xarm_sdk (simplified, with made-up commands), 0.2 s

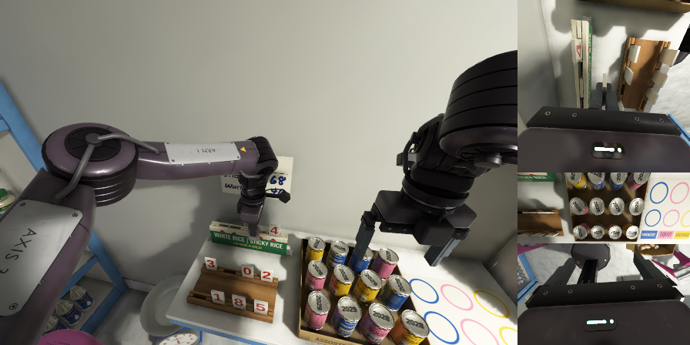R 395 -205 317, 0 0 -100, 0 -100 0, 110. L 574 75 143, -1 1 -100, -100 10 1, 5. Base. Camera 146 9 623, 85 10 -52, 11 -99 0
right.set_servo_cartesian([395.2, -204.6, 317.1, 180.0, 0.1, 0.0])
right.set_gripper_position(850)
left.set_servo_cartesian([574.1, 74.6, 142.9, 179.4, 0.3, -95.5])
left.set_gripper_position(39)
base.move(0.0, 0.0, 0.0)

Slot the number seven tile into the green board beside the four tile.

right.set_servo_cartesian([394.9, -204.8, 317.2, 180.0, 0.0, 0.0])
left.set_servo_cartesian([605.9, 59.3, 139.3, 180.0, 0.3, -95.5])
left.set_gripper_position(0)
